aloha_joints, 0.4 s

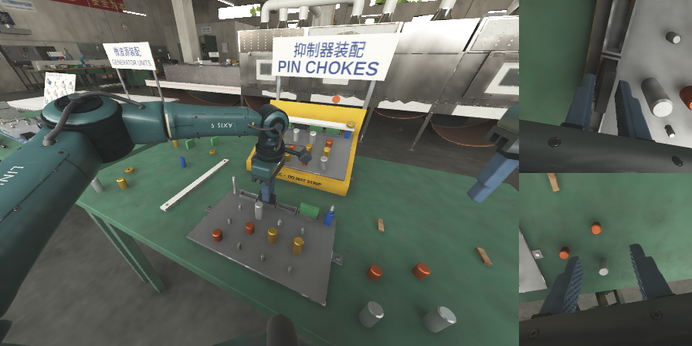R joints 141 70 -109 113 -62 111 62, 340 -330 1054, 0 0 -100, -29 -96 0, 50. L joints 105 14 -102 81 -74 84 -45, 491 21 898, 0 0 -100, -94 34 0, 22. Torso joints 280. Base. Head 6 34. Camera 117 9 1226, 82 8 -57, 10 -99 0
[1.837, 0.238, -1.788, 1.410, -1.289, 1.467, -0.791, 0.20, 2.464, 1.224, -1.895, 1.970, -1.083, 1.935, 1.087, 0.45, 0.280, 0.000, 0.000, 0.000, 0.101, 0.602]

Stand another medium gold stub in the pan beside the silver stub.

[1.859, 0.239, -1.773, 1.402, -1.272, 1.494, -0.796, 0.20, 2.465, 1.224, -1.895, 1.970, -1.083, 1.936, 1.087, 0.45, 0.280, 0.000, 0.000, 0.000, 0.102, 0.602]
